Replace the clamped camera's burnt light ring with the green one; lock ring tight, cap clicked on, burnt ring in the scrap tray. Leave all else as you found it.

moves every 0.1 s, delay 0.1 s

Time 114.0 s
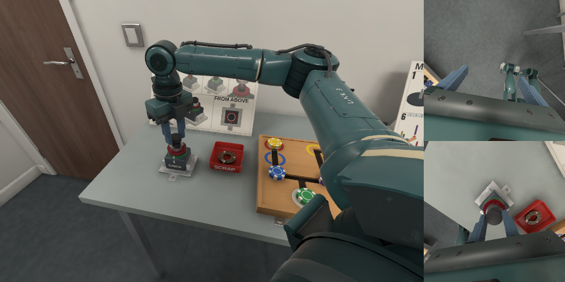C538 R474581355500600500571500571033e548531344 L375554237499600500579500561110e391506163 E463538

R500500500
R500502500
R500504499
R500505499
R500505500
R500505500
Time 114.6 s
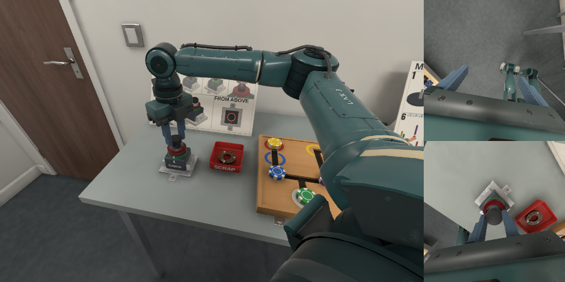C538 R474582355500600500571500571033e548532344 L375554237499600500579500561110e391506163 E463538

R500505500
R500505500
R500505500
R500507500
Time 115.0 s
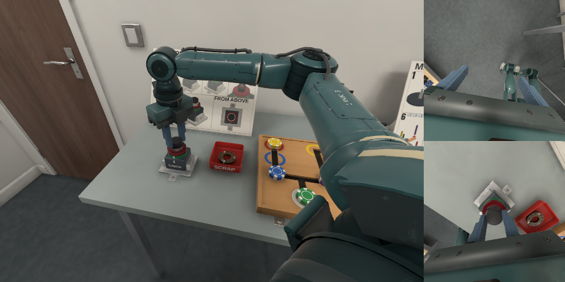C538 R474584355500600500571500571033e548532344 L375554237499600500579500561110e391506163 E463538

R500509500
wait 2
R500506500
R500503500
R500501500
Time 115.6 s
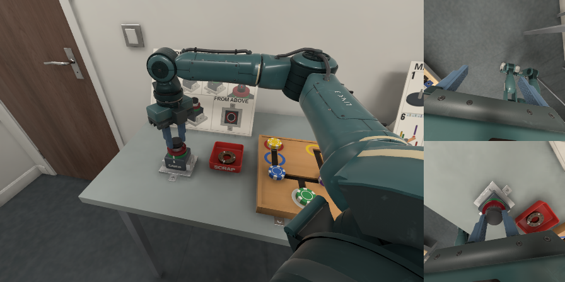C538 R474584355500600500571500571033e548533344 L375554237499600500579500561110e391506163 E463538

R500498500
R500497500
hold
hold
R500500500
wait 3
R500500500500500500520
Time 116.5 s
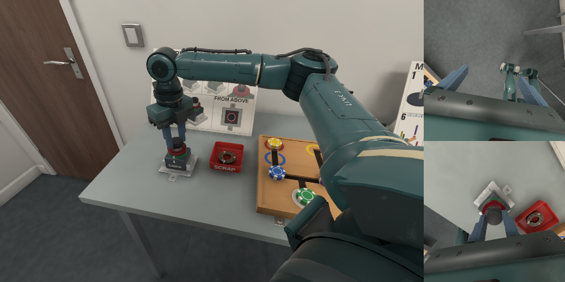C538 R474584355500600500571500571033e548533344 L375554237499600500579500561110e391506163 E463538

hold
hold
hold
R500499500
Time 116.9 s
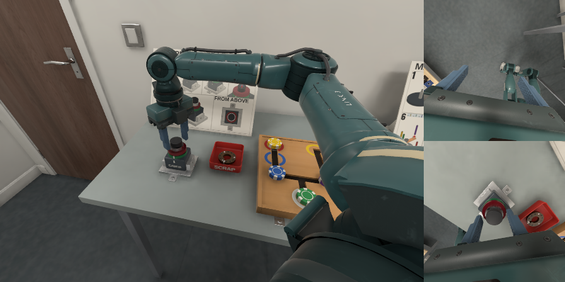C538 R474584355500600500571500571053e548533344 L375554237499600500579500561110e391506163 E463538

R500490500
R501480499
R504475497
R510475493
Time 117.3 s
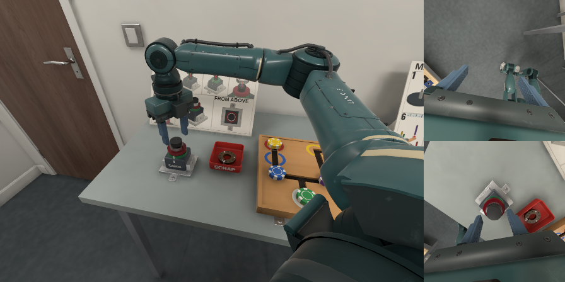C538 R475578355500600500571500571053e548531344 L375554237499600500579500561110e391506163 E463538

R521479485
R530484479
R531488478
R527491480e525496493
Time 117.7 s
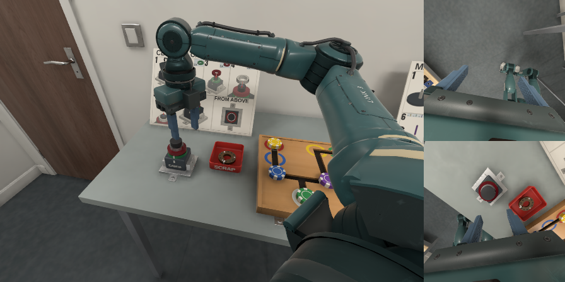C538 R483570349500600500571500571053e556529342 L375554237499600500579500561110e391506163 E463538

R519494486
R513496491
R507498495
hold
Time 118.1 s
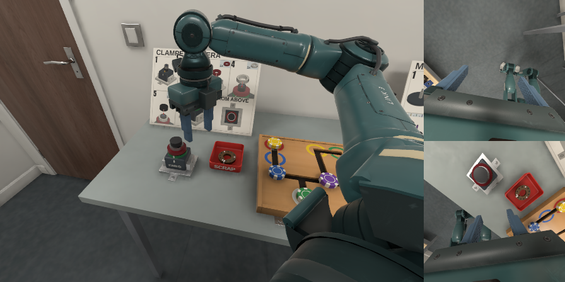C538 R492567342500600500571500571053e565527340 L375554237499600500579500561110e391506163 E463538

hold
hold
hold
hold
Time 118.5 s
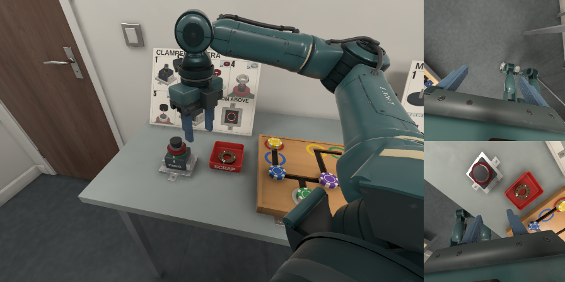C538 R493567342500600500571500571053e566527340 L375554237499600500579500561110e391506163 E463538

hold
hold
hold
hold
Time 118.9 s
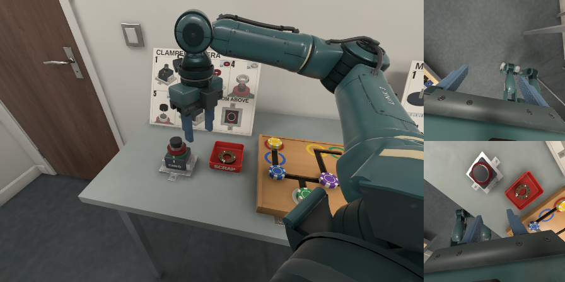C538 R493567342500600500571500571053e566527340 L375554237499600500579500561110e391506163 E463538

done
